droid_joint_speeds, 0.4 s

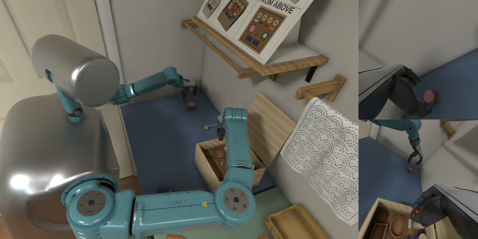R joints 97 25 -79 84 84 -61 1, 594 -24 167, 0 1 -100, 53 85 1, 9, tips 16 36 123, 21 58 125, 4 62 125. L joints 55 38 -28 94 22 -82 41, 651 346 108, 13 5 -99, -94 -32 -14, 61, tips 15 -9 124, 21 -85 125, 4 -85 125. Torso joints 210. Base. Camera 164 -501 807, 33 67 -67, 90 -43 2

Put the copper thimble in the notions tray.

[-0.11, 0.18, 0.15, 0.01, 0.38, -0.13, -0.81, 1.00, 0.000, 0.000, 0.000, 0.000, 0.000, 0.000, 0.000, 0.000, 0.000, 0.00, 0.00, 0.00, 0.00, 0.00, 0.00, 0.00, 0.36, 0.000, 0.000, 0.000, 0.000, 0.000, 0.000, 0.000, 0.000, 0.000, 0.000, 0.000, 0.000, 0.000]
